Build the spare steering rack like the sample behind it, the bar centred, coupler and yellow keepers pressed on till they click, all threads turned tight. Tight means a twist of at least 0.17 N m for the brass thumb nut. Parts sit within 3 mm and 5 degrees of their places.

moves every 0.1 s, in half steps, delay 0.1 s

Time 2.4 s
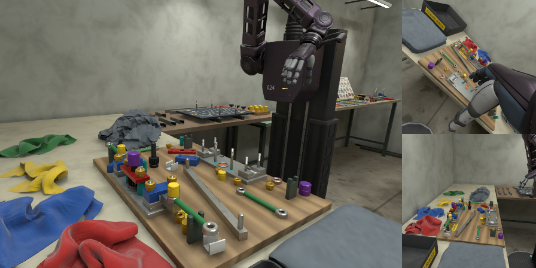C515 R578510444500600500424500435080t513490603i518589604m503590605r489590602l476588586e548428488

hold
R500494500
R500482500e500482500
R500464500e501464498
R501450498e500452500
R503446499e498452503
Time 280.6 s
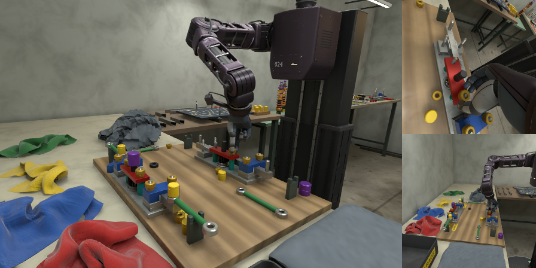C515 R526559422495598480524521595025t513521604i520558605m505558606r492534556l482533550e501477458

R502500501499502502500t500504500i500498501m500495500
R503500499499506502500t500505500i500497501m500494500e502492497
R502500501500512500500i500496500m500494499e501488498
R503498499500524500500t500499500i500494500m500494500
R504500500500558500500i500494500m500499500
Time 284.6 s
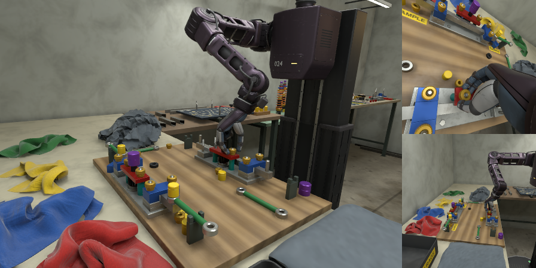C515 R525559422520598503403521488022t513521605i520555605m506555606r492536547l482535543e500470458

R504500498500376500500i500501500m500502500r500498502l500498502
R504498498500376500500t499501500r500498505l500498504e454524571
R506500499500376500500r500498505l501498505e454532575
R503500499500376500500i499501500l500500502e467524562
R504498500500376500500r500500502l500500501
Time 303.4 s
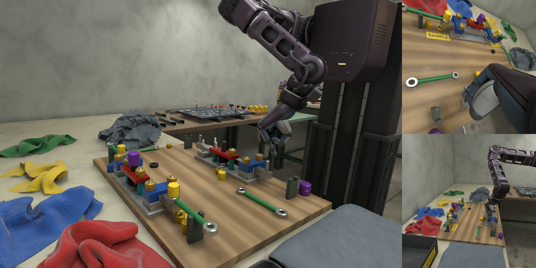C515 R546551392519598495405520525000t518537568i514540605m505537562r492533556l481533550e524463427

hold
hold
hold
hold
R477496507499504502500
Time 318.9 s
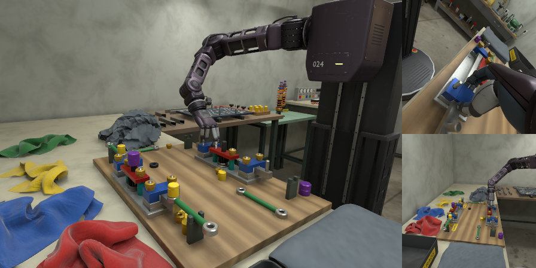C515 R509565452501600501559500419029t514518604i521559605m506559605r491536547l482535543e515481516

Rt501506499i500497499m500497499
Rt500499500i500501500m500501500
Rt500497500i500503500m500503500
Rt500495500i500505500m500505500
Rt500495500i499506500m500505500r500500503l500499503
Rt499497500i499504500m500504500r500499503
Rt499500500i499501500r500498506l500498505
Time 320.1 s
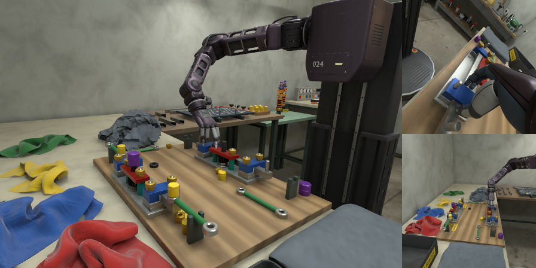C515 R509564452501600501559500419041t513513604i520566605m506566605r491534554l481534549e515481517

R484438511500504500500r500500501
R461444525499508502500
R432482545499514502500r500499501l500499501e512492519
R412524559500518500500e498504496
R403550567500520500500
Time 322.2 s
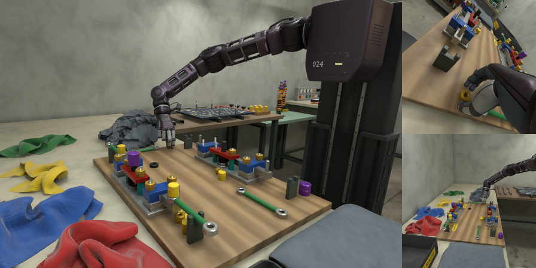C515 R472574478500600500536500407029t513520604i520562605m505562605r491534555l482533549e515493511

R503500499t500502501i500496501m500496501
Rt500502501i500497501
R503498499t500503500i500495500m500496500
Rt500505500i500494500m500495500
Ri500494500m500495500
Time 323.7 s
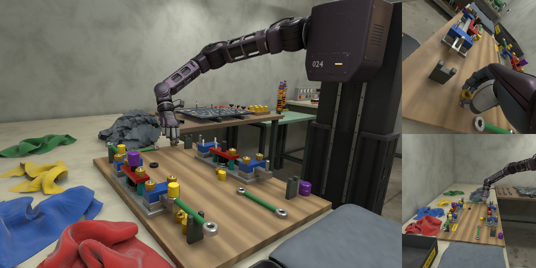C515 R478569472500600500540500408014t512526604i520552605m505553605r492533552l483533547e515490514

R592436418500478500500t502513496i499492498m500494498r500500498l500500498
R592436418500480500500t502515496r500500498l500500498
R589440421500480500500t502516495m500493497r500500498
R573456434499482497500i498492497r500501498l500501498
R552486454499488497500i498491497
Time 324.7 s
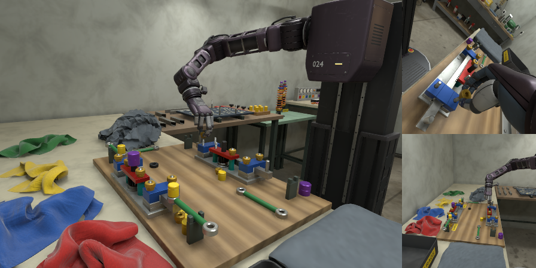C515 R505554449500600500558500419014t513526604i520552606m505553605r492535548l482534543e516482518

R499504502
R499508502498500499500
R501510503m500494498r499501499
R502508501
R503506499
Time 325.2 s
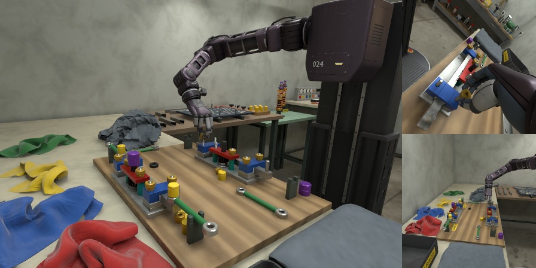C515 R504556449501600499559499419014t513526604i520552606m505553605r491535547l482535543e516483518

R501506498
R501506498
R501504498
R503502499
hold
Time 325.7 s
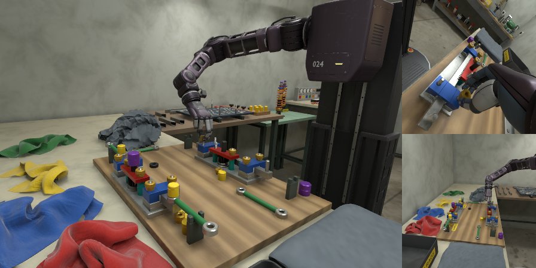C515 R504557449501600499558499419014t513526604i520552606m505553605r491536547l482535543e516484518

hold
hold
R501506498
R501512498
R503514499
R503512499500506500500
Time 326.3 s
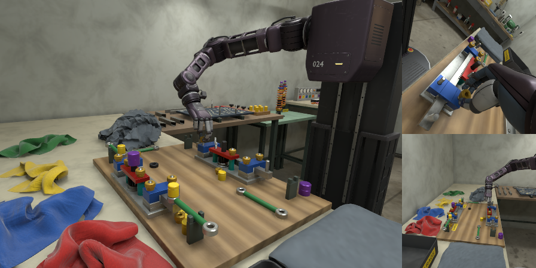C515 R504559449501600499558499419014t513526604i520552606m505553605r491536547l482535543e516484517

R503508499500538500500
R503504499502572501500
R502500501502582501500
R502500501500576500500
R502502501500570500500
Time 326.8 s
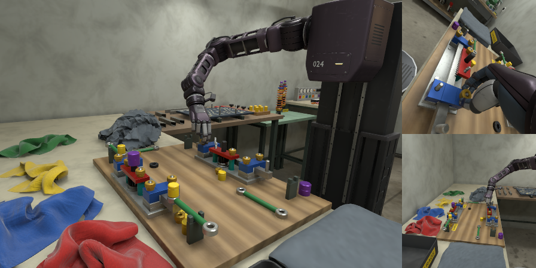C515 R504560449500600500525500403014t513526604i520552606m506553605r491536547l482535543e519483523

R503502499500566500500
R503502499500562500500
R503502499498560499500
R503502499500566500500
R504502498500578500500
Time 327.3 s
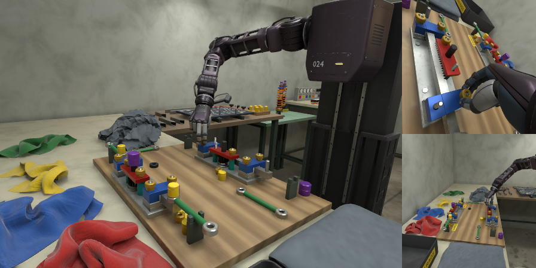C515 R505561449501600499471500404014t513526604i520552606m506553605r491536547l482535543e523483527

R502500497499590502500
R502500497499598502500
R501500498499594502500e481536462
R501500498499570502500
R501500498500546500500
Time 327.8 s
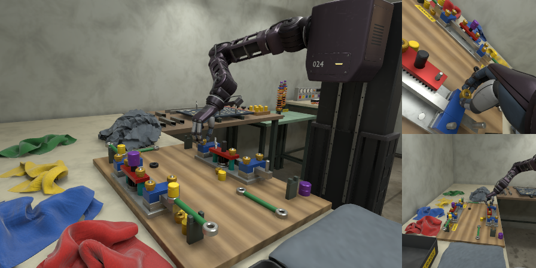C515 R505561449500600499415499447014t512526604i520552606m506553605r491536547l482535543e522490524

R501500498500530500500
R501500498500526500500
R501500498502526501500
R503502495500526500500t504515496m499492497e489510477
R504502493501526498500e470480461
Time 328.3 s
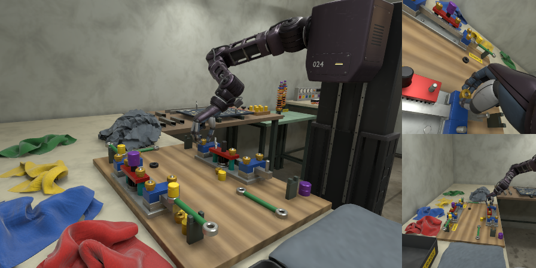C515 R505560449499600499403499475014t513526604i520552606m506553605r491536547l482535543e519494519

R502500497500522500500e465462457
R500500500
hold
hold
R501502498501496498500t503512496i499493498m500495498
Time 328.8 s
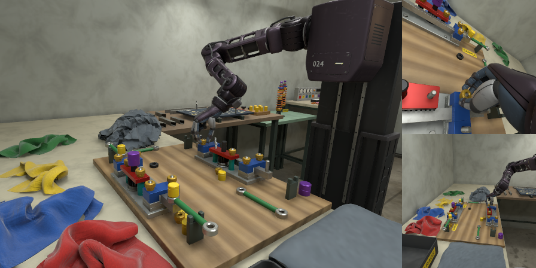C515 R505560449499600499401499489014t513526605i520552606m505553605r491536547l482535543e514489512

R501500498501486498500t501504499i500498499m500498499
R501500498502450497500t500499500i500501500m500501500
R498498499503412495500t500497500i500503500m500503500
R498498499505390496500t500495500i500505500m500505500e527454559
R500498500505386496500i499506500m500505500r500500503l500500501
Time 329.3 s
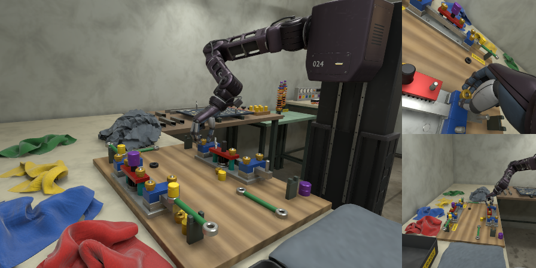C515 R505561449502600500408502460018t513524605i521554606m504554605r491536547l482535543e517486518

R501498498505394496500t499497500i499504500m501503500r500499503l500498505
R500498496504408498500t499499500i500501500r500498506
R501496494504416498500r500500504l500499502
R500498496503424499500t500501500r500500503l501500501e476460471
R499498497503432499500l501500501e478470470
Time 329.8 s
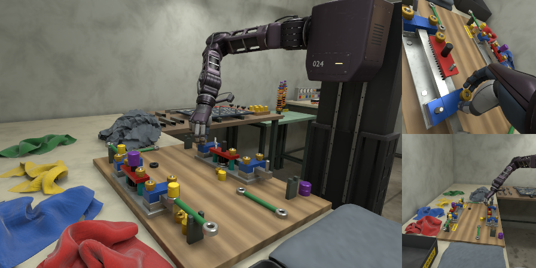C515 R505561449502600507470507405026t512520605i520558606m505559605r491534552l481533548e518478522

R500498500503436502500r500500502l501499502e488492481
R506500499504426500500l500500501e494520487
R506500499506410501500l500500501
R507498497506396501500r500499501l500500501
R507498497505388503500
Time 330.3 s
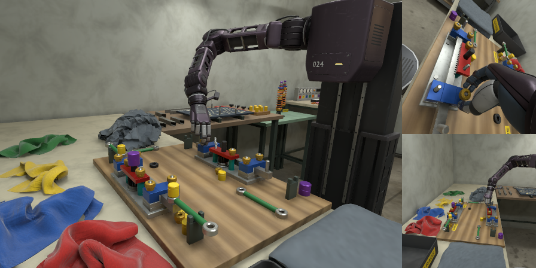C515 R504561449496599510531511406025t513521605i520558606m506559605r491535555l482533549e514477516

R507500497504386505500
R506500499504384505500e475504438
R503498502503382507500
R502498504502384508500e480492441
R503500502500384507500e483488443
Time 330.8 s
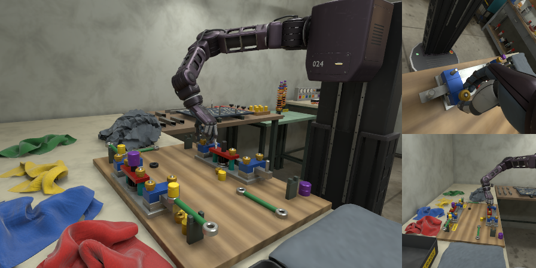C515 R505560449485599504595516473025t513521605i520558606m506559605r491534555l482532550e508479503

R503500502500386507500
R502500504500406507500
R501498503500446504500
R502498501
R503500499500498500500
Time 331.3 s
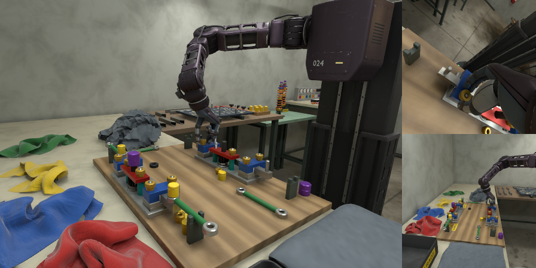C515 R505560449482598489584521551025t513521605i520558606m506559605r491534555l482532550e506477493

hold
Rt500505500i500494500m500495500
R501498498500502500500t500506500
R501498498500506500500i499494500m500495500
R503498499500512500500t500500499i499495500m500495500e499494502
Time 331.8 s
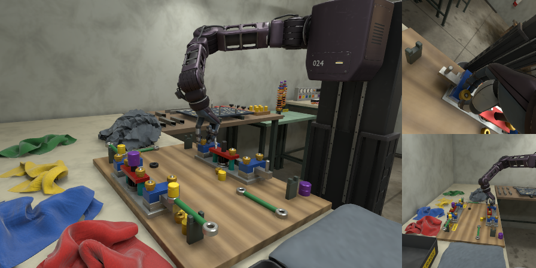C515 R505560449482598489583521551019t513523605i520554606m506555605r491534555l482532550e506477493

R503500499500522500500t500503499i499497499m500499500
R504500498500554500500t501510497i499495498m500497498r500500499l501501499
R502498497500592500500t502516496i499494498m499496498r500500497l501500498
R502498497500616500500t503518495i499492497m499494497e513502548
R503498495500624500500l501500498
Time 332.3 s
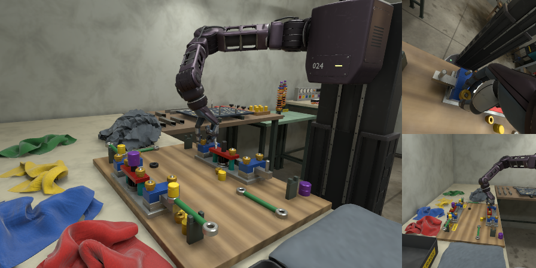C515 R505560449480598496596521519016t512524604i520553606m505553605r491534554l482533549e506478496

R503498495500624500500m500493497r500500498l501500498
R502498497500622500500t502515495r500500498e522494560
R502498497500622500500m500494498r500500498l500500498
R502498497500622500500
R502498497498618499500t503516495r500500498l500500498e525502551
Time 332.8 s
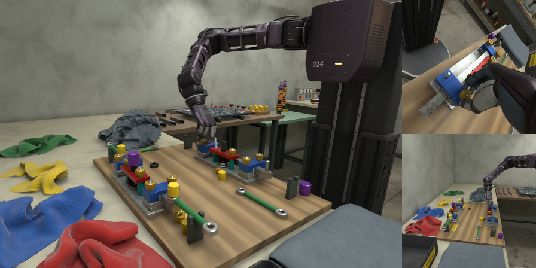C515 R505560449486598516565521427015t512525604i521552605m505553605r492533551l483533546e511477509

R499498497497608501500
R499498497500604500500
R501498498500602500500r500501498l500501499
R501498498500604500500
R500498500500612500500
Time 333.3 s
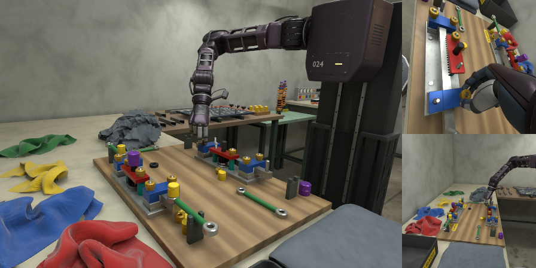C515 R505560449504598520480521404015t511526604i521552605m505554605r492533549l482533544e515478518

R500498500500620500500
R500498500500624500500
R500498500500624500500
R499498502500624500500t504515495i498492498m500492497r500501499l500501499e479520454
R501500503503612499500e474508447
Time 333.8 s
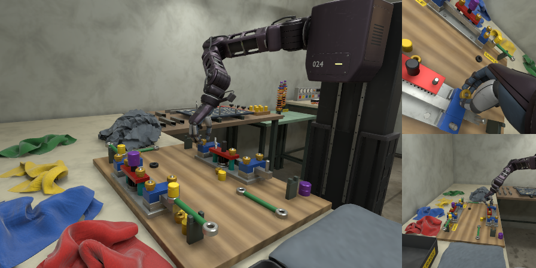C515 R505560449520598506409521465015t511526604i521552605m505554605r492534548l482534544e515484516

R502498501503574499500
hold
hold
Rt504515495r500501500
R501498498502500501500m500493497
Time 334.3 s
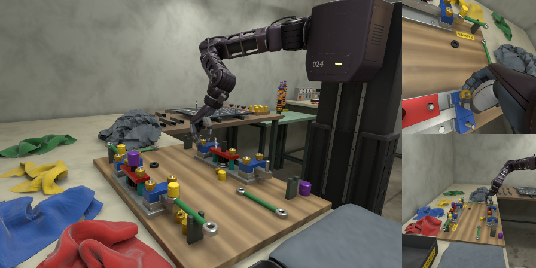C515 R504560449520598496403521515015t512526604i520553606m505553605r492535547l482535543e512485509

R501498498502498501500t501507498i499496499m500497499
R501498498500494500500t499500500i500501500m500501500r500499500e497486501
R502498497500464500500t500498500i500503500m500503500r500499500e503484514
R502500497500420500500t500496500i500504500m500505500
R502500497503390499500i500504500e518478546
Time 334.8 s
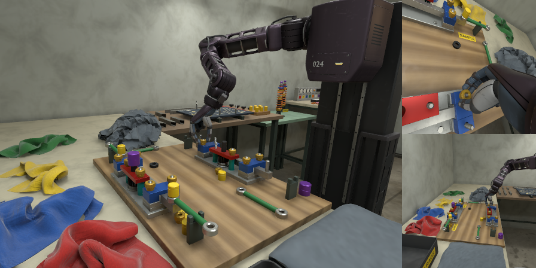C515 R504560448520598498402520507018t512524605i520554606m505555605r492535547l482535543e512484509

R504500498500376500500t500497500m500502500
R502498497500378500500i500502500r500499502l500499503
R505498496500378500500r500499505e507472519
R505498496499386502500r500499504l501499505
R504498498499394502500
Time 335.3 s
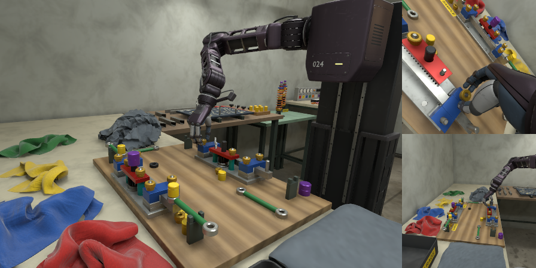C515 R505560448513598517441521422026t512520605i520559606m505559605r492534549l482534545e515478517

R504500498500402500500i500499500r500500502l500500503
R504500498500406500500e490492482
R504500498500406500500r500500502e496518491
R507498500500402500500r500500502l500500501
R508500502500392500500r500500502l501499501
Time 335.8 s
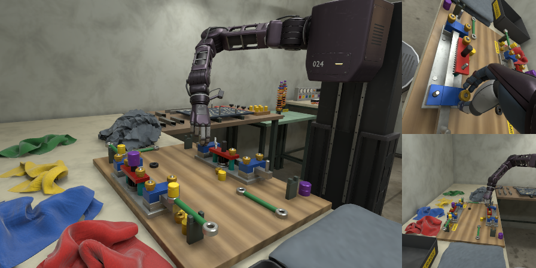C515 R504560448496598521519521404025t512520605i520558606m505559605r492534553l482533549e513476514

R506498501500382500500
R504498500500376500500e480506452
R504498500500374500500
R503500502499376502500e481500446
R502500504500376500500e482492445
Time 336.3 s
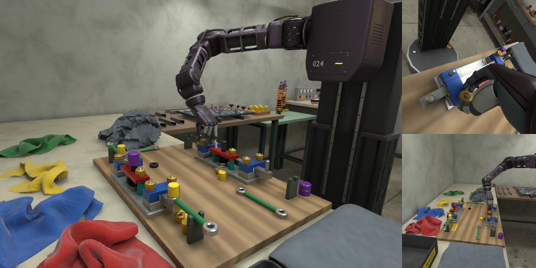C515 R505560449481598508591521463025t512520605i520558606m505559605r492534555l482533550e509479504

R501500506500374500500
R501498503502388501500e488488455
R502498501500432500500
R500498500500474500500
hold
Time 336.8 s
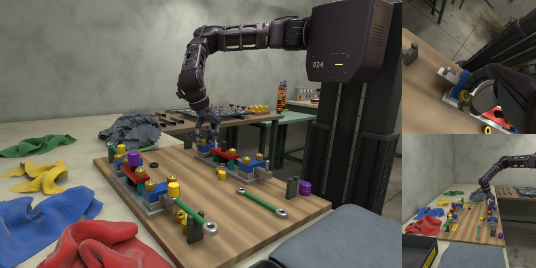C515 R505560449482598489584521550025t512520605i520558606m505559605r492534555l482533550e506477493

hold
Rt500503500i500496500m500498500
R504500498499506502500t500506500i500493500m500495500
R504500498500512500500i500493500
R503498499500524500500t500501500i500493499m500495500
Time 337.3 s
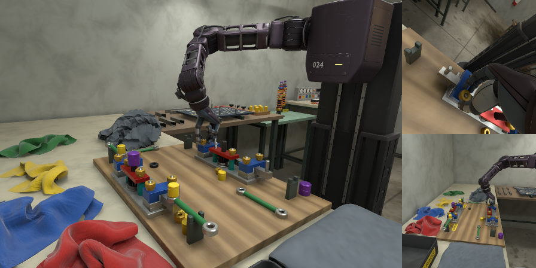C515 R505560449482598489584521550021t512522605i520554606m505557605r492534555l482533550e506477493

R504498498500558500500i499498499m500495500
R502500497500596500500m500495500e509502536
R502500497500618500500t501505499i499496499m500499500
R500500496500622500500t502511497i499493498m500498498r500500499l500500499
R500500496500624500500t502516496i499491498m500495497r500500497l500500498e520496559
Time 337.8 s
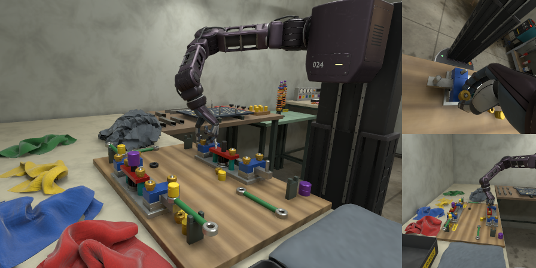C515 R505560449479598500598521497017t512522605i520552606m505552606r492534555l482533550e507478499

R499498494497624501500t503518495i498491497m499493497
R499498497499624502500t503517495i498491497l501500498
R499500497497622501500r500500498l501500498
R499500497498614499500i498490497m500493497r500500498e525504548
R498498499498608499500
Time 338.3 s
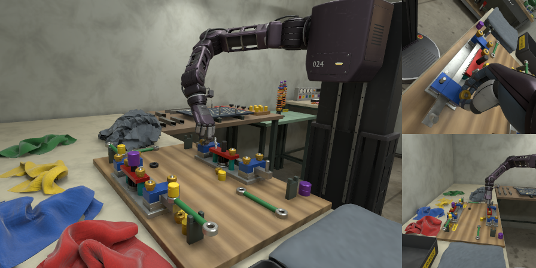C515 R505561448489598518545521413014t511524605i520551606m504552605r492533552l483533547e512477512

R498498499500604500500r500500498l500500498
R500500500500602500500
R500500500500606500500
R499500502500612500500r499501498l500501499
R499500502500620500500
